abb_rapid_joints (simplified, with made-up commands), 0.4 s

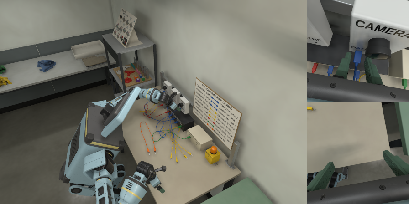R joints 139 92 -82 137 97 -89 31, 385 -372 148, 33 9 -94, 26 -97 0, 110. L joints 125 36 -77 90 54 -87 64, 696 232 170, 63 16 -76, 24 -97 -1, 31. Torso joints 305. Base. Camera 270 -1028 1310, 13 77 -63, 98 -20 -4
T_ROB_R: MoveAbsJ [139.5,91.9,-82.1,136.8,96.8,-89.3,31.1], v10, fine, tool0;
T_ROB_R: g_MoveTo 110.0;
T_ROB_L: MoveAbsJ [125.2,35.9,-77.0,89.8,54.2,-87.4,64.0], v10, fine, tool0;
T_ROB_L: g_MoveTo 30.7;
Set_torso [305.5];
Set_base [0.0,0.0,0.0];

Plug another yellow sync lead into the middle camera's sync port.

T_ROB_L: MoveAbsJ [126.0,36.4,-76.4,92.1,54.9,-89.4,65.1], v30, fine, tool0;
Set_base [-0.1,0.0,0.0];
